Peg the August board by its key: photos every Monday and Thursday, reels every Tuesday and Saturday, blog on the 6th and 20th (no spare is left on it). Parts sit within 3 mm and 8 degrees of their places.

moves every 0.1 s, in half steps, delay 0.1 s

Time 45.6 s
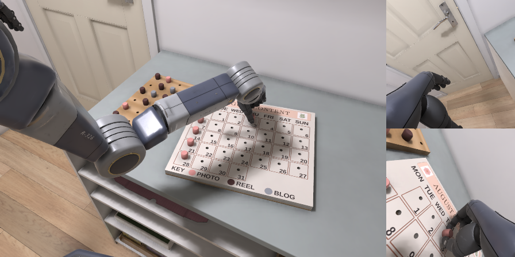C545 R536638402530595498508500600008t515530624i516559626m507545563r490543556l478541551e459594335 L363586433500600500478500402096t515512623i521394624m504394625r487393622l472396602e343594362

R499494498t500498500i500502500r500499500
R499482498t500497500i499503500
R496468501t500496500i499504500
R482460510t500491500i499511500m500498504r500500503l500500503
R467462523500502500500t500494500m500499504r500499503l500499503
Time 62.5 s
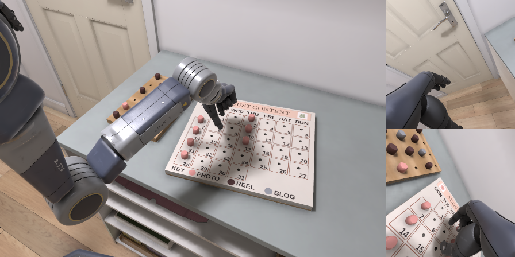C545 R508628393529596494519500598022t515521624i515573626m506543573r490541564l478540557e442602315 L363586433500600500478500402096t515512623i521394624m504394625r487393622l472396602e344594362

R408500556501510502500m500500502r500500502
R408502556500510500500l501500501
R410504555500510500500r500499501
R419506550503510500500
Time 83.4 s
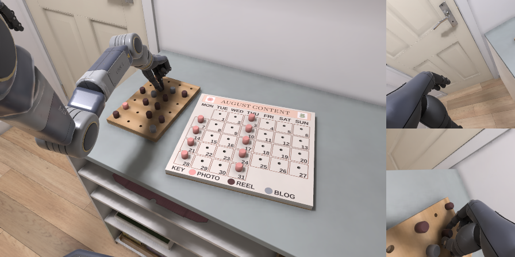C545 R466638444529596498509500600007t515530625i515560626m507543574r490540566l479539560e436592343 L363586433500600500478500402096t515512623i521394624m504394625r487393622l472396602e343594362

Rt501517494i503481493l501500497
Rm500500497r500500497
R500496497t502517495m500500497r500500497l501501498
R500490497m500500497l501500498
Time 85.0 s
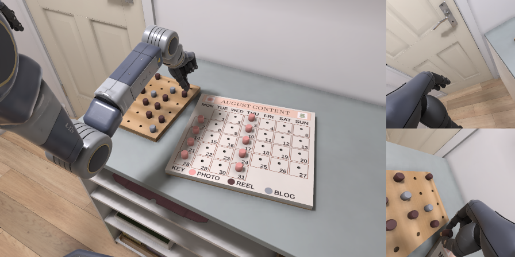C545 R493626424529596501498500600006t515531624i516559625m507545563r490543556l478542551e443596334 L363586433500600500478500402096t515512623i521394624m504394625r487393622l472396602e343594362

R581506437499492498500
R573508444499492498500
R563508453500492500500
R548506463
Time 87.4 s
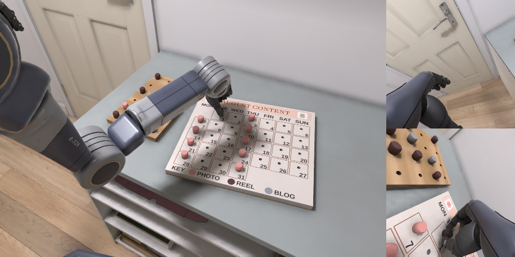C545 R514638410529596503490500600006t515531624i516559625m507545563r490543556l478542551e449597331 L363586433500600500478500402096t515512623i521394624m504394625r487393622l472396602e343594362

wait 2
R499500498t501509498i502491498
R499498498t501500500i500500501
Rt500498500i500501500
R500494497t500497500i499502499
R499482498t500497500i499503499
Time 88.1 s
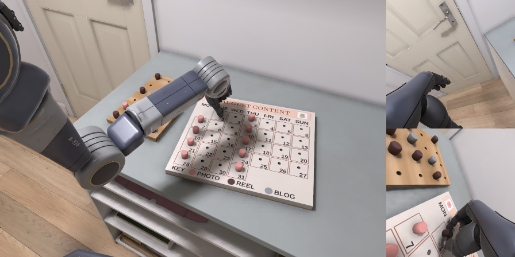C545 R514638410529596503490500600010t515528625i516561626m507545563r490543556l478542551e449597331 L363586433500600500478500402096t515512623i521394624m504394625r487393622l472396602e344594362

R497468500t500493500i499510500m500500502r500499502l500499501
R483462507t500493500i500511500m500497504r500497503l501497503
R465464515500502500500t500496500m499499507r500498506l500499504
R445470525500504500500m499500506r500499504l500499503
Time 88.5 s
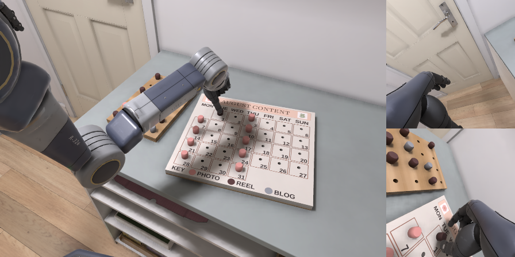C545 R510631411529596503491500600021t515521625i515571626m507542567r490540559l478540553e448597331 L363585433500600500478500402096t515512623i521394624m504394625r487393622l472396602e344594362

R429480531500506500500i500501500m500501506l500499506
R417488536500506500500m500500505r500500502
R411494541500506500500m500500502l501500504
R408498544500506500500m500500502r500500502
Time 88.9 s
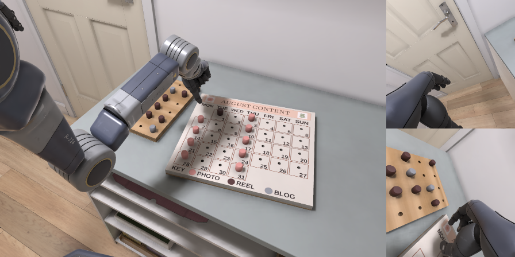C545 R493628419529596501495500600021t515522625i515572626m506543573r490540563l478539559e443598330 L363586433500600500478500402096t515512623i521394624m504394625r487393622l472396602e344594362

R409500542500506500500r500500502
R408498541500506500500r500500502e472494511
R408498541500506500500r500500502
R409500542502508499500
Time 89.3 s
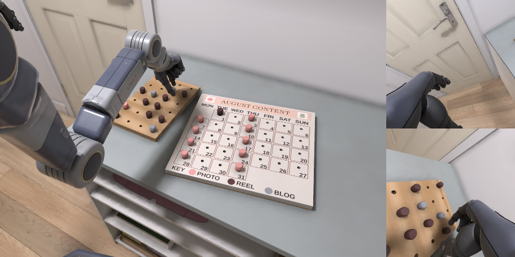C545 R473628429529596500500500600021t515522625i515572626m506543574r490540565l479539560e437597332 L363586433500600500478500402096t515512623i521394624m504394625r487393622l472396602e343594362

R411506541502508499500
R418508537501506502500
R431508531
R446506523500502500500
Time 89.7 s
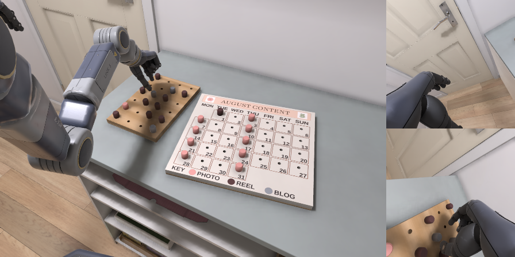C545 R455630437529596499504500600021t515522625i515572626m506543574r490540566l479539560e433595336 L363586433500600500478500402096t515512623i521394624m504394625r487393622l472396602e343594362

R461504516500504500500
R480500507
R493500501
hold
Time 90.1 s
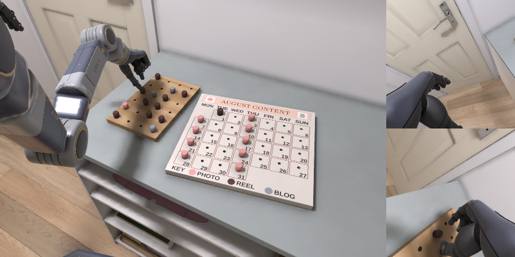C545 R450631440530596498506500600021t515522625i515572626m506543574r490540566l479539560e431594338 L363586433500600500478500402096t515512623i521394624m504394625r487393622l472396602e343594362

hold
hold
hold
R503498497
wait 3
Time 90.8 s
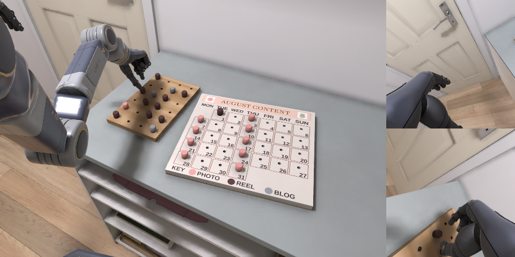C545 R450631440529596498506500600021t515522625i515572626m506543574r490540566l479539560e431594338 L363586433500600500478500402096t515512623i521394624m504394625r487393622l472396602e343594362

R500522497t500505500i500495500
R499542496
R499538496t500505500i500494500
R500524497t500505500i500494500
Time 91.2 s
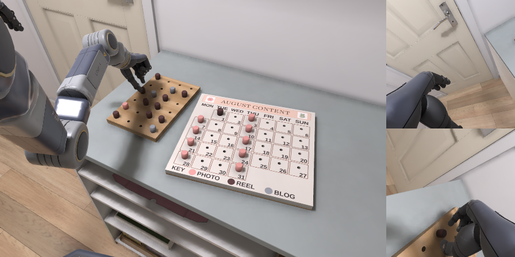C545 R450636440529596498506500600015t515526625i515568626m506543574r490540566l479539560e432594337 L363586433500600500478500402096t515512623i521394624m504394625r487393622l472396602e343594362

Rt500505500i500494500
R500502497t500505500i500494500
Rt499504500i500494500
Rt500501499i500498499
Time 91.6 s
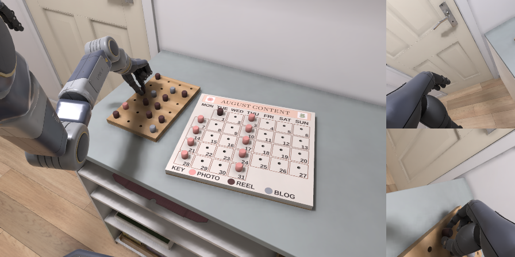C545 R450638440529596498506500600008t515531625i515562626m506543574r490540566l479539560e432595337 L363586433500600500478500402096t515512623i521394624m504394625r487393622l472396602e343594362

Rt500507498i501492498m500500499r500500499l500500499
Rt501514495i502487495m500500497r500500497l500500497
Rt502518494i503483494
Rm500500497r500500497
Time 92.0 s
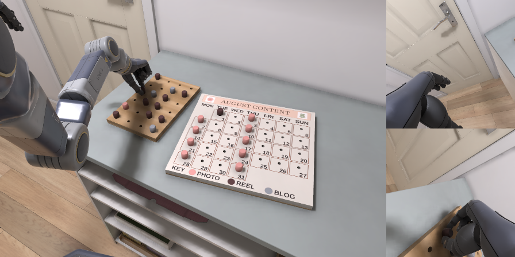C545 R450639440529596498506500600006t515532624i515560625m507543573r490540564l479539558e432595337 L363586433500600500478500402096t515512623i521394624m504394625r487393622l472396602e343594362

Ri503483494m500500497r500500497l501501498
R500490500m500500497l501501498
R500480500m500500497r500500497l501501498
R500470497m500500497l500500498
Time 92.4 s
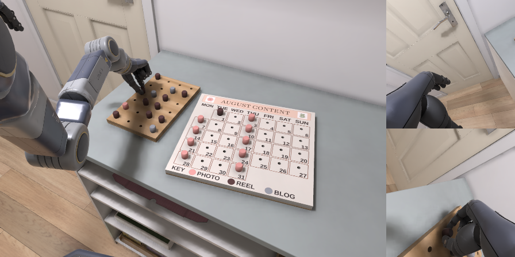C545 R450637440529596498506500600005t515532624i516560625m507544569r490540561l479540555e432594337 L363586433500600500478500402096t515512623i521394624m504394625r487393622l472396602e343594362

R502464496m500500497r500501497l500500498
R512462489500498500500
R527462479500496500500m500500497l500501498
R551472464500496500500r499501498
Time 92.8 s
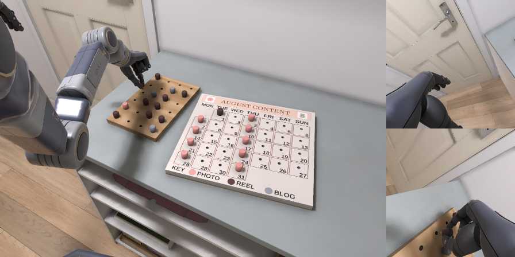C545 R452630438530596499505500600005t515532624i516560625m507544566r491541558l479540553e432595336 L363586433500600500478500402096t515512623i521394624m504394625r487393622l472396602e343594362

R567482452500494500500
R580492443500494500500m500501498r499501499l500501499
R586496438500494500500
R588498436500492500500
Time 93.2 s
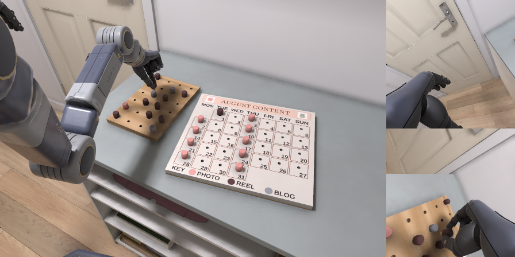C545 R467627428530596500501500600005t515532624i516560625m507544563r490542556l478542551e437598328 L363586433500600500478500402096t515512623i521394624m504394625r487393622l472396602e343594362

R586500438500492500500
R588500439500492500500
R588500439500492500500
R586502438500492500500
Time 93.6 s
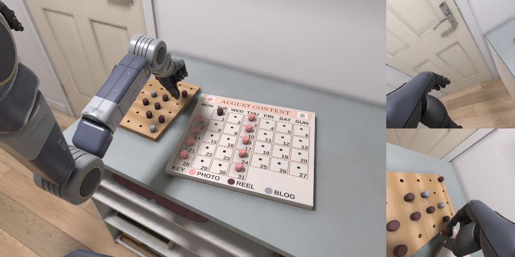C545 R486626415529596502495499600006t515532624i516560625m507545563r490542556l478542551e441600323 L363586433500600500478500402096t515512623i521394624m504394625r487393622l472396602e343594362

R585506439499492498500
R577508446499494498500e511498509
R565508453500494500500
R549506462
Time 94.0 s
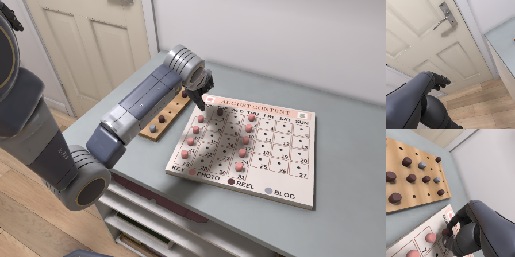C545 R504628403529596504489499599006t515532624i516560625m507545563r490542556l478542551e443600323 L363586433500600500478500402096t515512623i521394624m504394625r487393622l472396602e343594362

R537504473499498498500
R518502484
R505500493
R500498497500500500500
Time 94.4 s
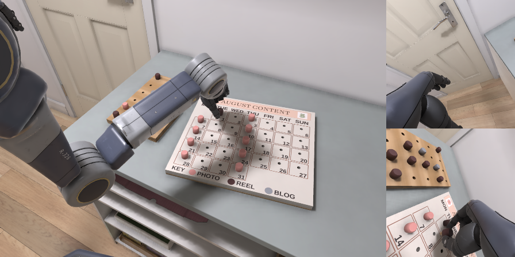C545 R510629398529595504488500599006t515532624i516560625m507545563r490542556l478542551e445600324 L363586433500600500478500402096t515512623i521394624m504394625r487393622l472396602e343594362

hold
R500502500
R498516501
R498530501
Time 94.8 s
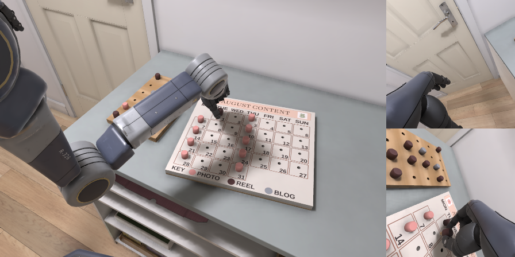C545 R511630398529596504488500599006t515532624i516560625m507545563r490542556l478542551e445600324 L363586433500600500478500402096t515512623i521394624m504394625r487393622l472396602e343594362

R497530500t503517495r500501500
R499522498
R499522498
R499524498
